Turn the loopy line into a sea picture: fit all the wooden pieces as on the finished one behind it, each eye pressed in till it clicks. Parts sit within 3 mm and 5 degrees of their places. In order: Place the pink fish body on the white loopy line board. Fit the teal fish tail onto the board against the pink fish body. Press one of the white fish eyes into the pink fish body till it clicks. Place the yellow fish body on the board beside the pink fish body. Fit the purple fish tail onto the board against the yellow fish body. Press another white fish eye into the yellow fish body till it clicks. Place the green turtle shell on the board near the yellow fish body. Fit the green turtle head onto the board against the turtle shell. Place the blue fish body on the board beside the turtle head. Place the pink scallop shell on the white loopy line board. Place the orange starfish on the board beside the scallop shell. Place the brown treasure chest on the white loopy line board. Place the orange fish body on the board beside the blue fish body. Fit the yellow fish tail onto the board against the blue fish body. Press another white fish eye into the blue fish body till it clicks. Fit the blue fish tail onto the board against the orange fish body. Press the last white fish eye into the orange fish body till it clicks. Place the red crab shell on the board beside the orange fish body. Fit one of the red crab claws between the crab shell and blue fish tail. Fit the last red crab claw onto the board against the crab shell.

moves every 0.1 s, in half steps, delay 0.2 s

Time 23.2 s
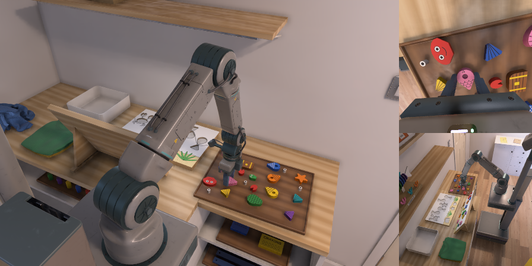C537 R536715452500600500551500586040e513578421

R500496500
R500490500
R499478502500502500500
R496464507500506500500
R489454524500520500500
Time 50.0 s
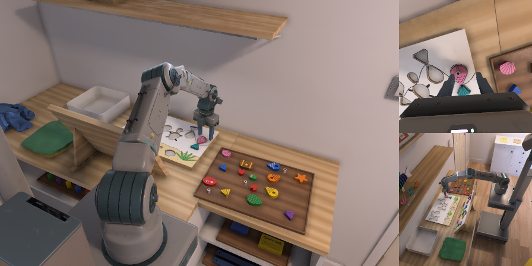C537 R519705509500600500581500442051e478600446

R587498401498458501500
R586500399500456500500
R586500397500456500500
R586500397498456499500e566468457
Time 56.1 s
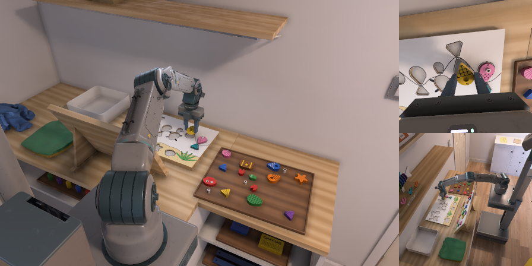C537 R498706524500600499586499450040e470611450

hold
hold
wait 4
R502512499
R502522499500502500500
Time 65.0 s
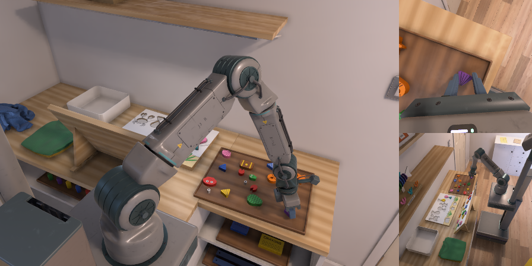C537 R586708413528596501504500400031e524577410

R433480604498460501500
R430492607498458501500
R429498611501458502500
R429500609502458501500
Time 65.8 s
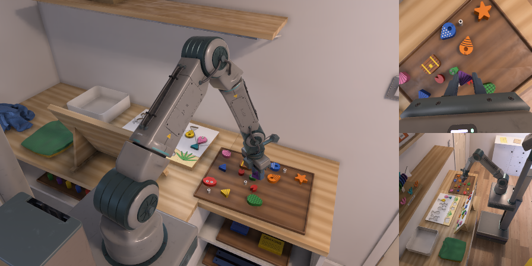C537 R560703454523596515556500417031e504573423

R429500609500458500500
R429500609500456500500
R428500607502456499500
R428500607502458499500
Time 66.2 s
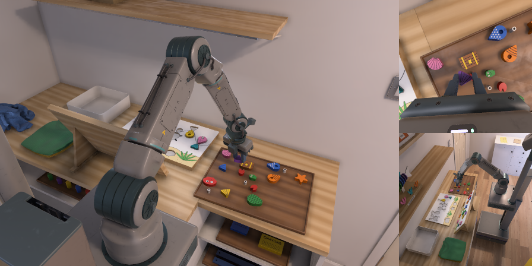C537 R543703480516596522581500441031e495577431

R428498607501458502500
R426500608500458500500
R428500607500458500500
R428500607500458500500
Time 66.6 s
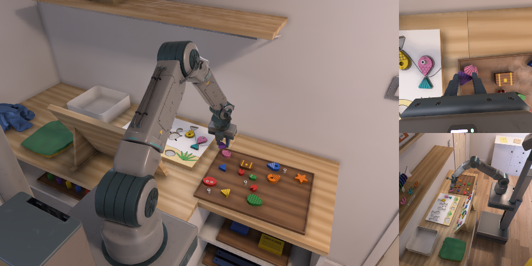C537 R528703503509596526595500469031e489584437

R428500607500458500500
R429500603502458501500
R433502597502460501500e484576530
R447506581502468499500e486578529
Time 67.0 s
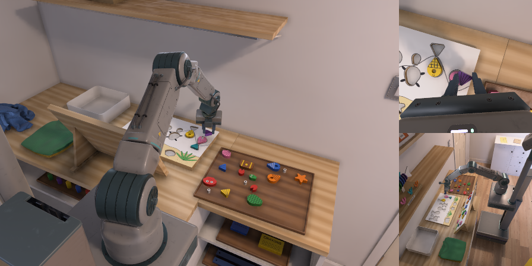C537 R513703526500596527600500500031e485596444

R456514563500476500500
R471514542502484499500
R486512523502490499500
R495504510
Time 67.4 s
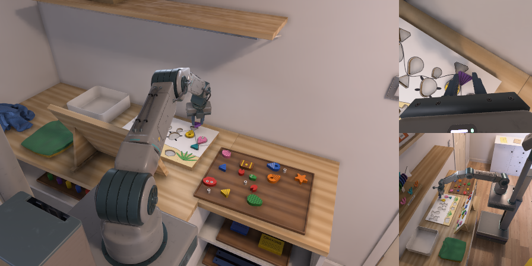C537 R504705540495596527598500519031e483611448

R499502502
hold
hold
hold
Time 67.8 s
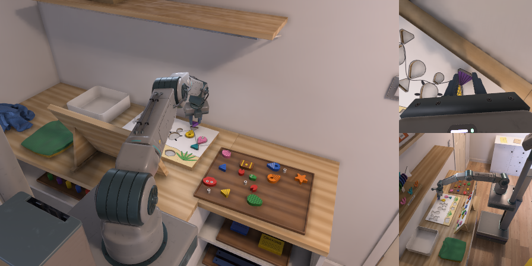C537 R503706541495596527598500521031e483614449

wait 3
R498512501500498500500
R497522503
R497526503500498500500
R499520502500498500500
R500514500
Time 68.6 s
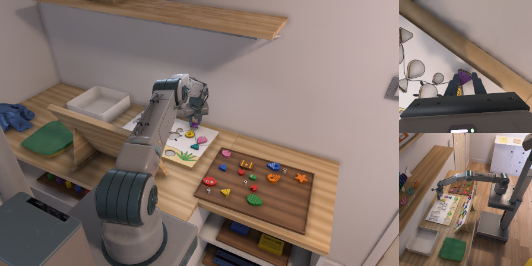C537 R503709542494596527598500521031e483617449

R500512500
R500516500
R500518500
hold
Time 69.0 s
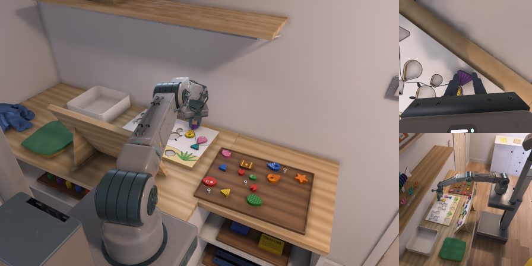C537 R503711542494596528597499522031e483618449

R500518500
R500518500
hold
hold
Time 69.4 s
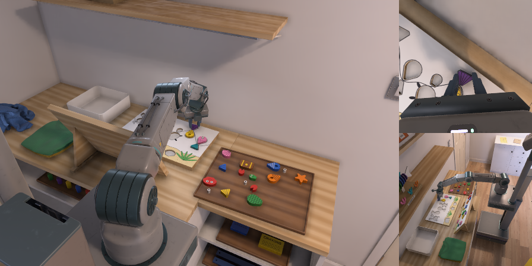C537 R503711542494596527597500522031e483619449

hold
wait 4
R500506500
R500498500498498501500
R500494500
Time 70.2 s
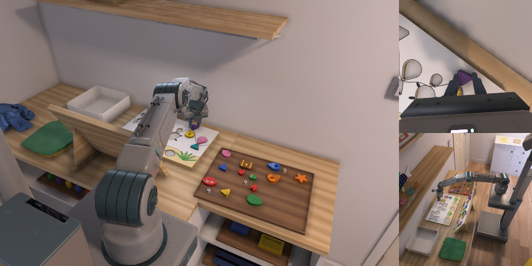C537 R503711541494596527597499522031e483618449

R502494499500498500500
R502500499
R500506500
R499508498
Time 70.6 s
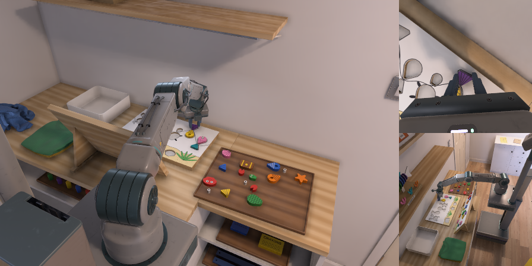C537 R503710541494596526597500524031e483618449

R499508498
R500510500
R501508502
hold
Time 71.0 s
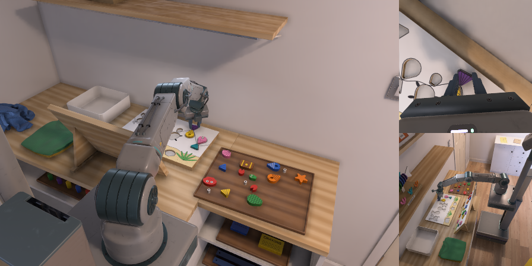C537 R503712541494596526597500524031e484619449

hold
R500494500
R500480500
R500468500
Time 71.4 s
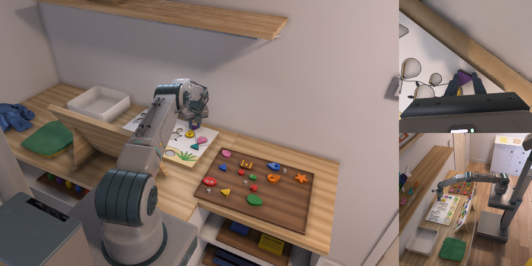C537 R503712541493596526597500524031e484619449

R500468500
R500480500
hold
hold
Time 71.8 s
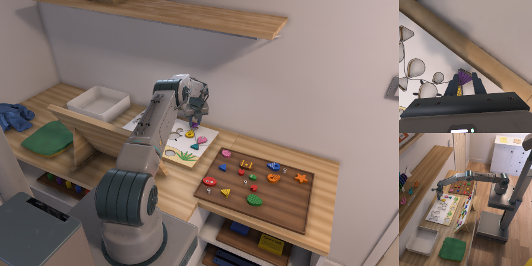C537 R503706541494596526597500524031e483614449

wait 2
R500500500498500499500
R500500500494500500500
R500500500493500498500
R500502500493498498500
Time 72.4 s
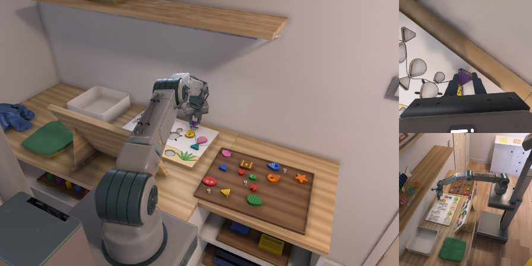C537 R503706541494597525597500524031e483616449

hold
hold
hold
hold
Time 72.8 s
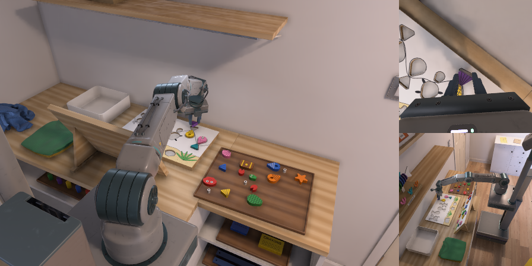C537 R503706541495598521597500525031e483619449

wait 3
R500510500
R500520500500502500500
R502524501
R502518501
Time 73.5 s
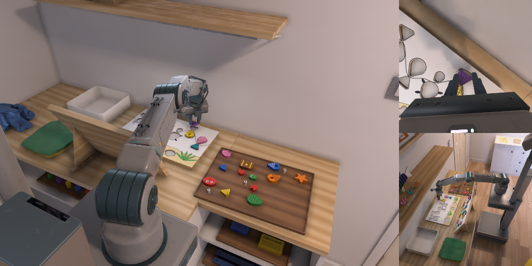C537 R503708541495598521597500524031e483621450

R502516499
R500510500
R500510500
R500512500
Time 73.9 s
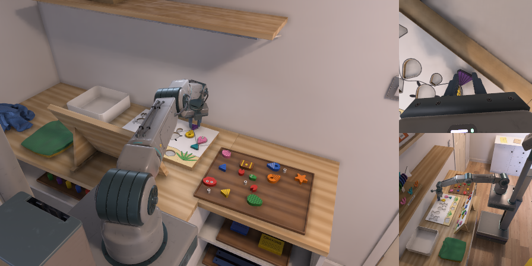C537 R503711542495598521597500524031e483624450

hold
R500512500
hold
hold
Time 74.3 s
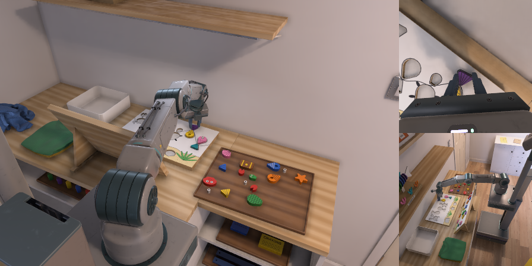C537 R503712542495598521597500524031e483625450

R500504500500500500511
hold
hold
hold
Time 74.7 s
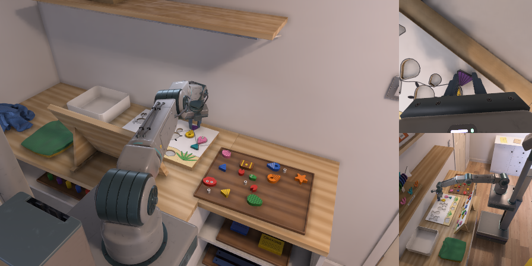C537 R503712542495598521597500524042e484625450

R500498500
R500490500
R500480500
R500474500
R500478500
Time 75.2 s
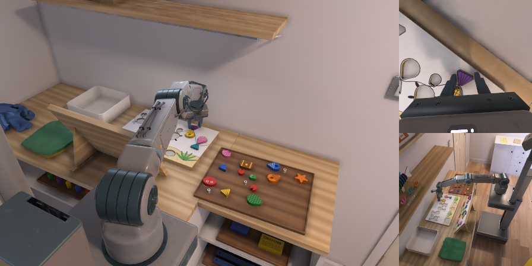C537 R503711542495598521597500524042e483623450

hold
hold
R500500500
hold
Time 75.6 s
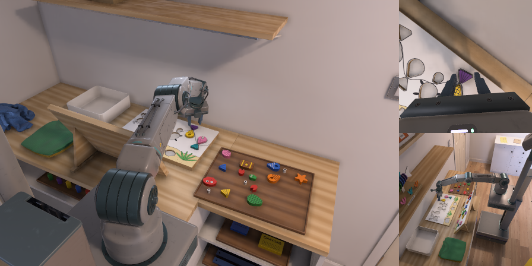C537 R503708542495598522597500524042e483621450

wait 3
R502498499500500500479
R508496493
R529492479498498499500
R551488462498496499500
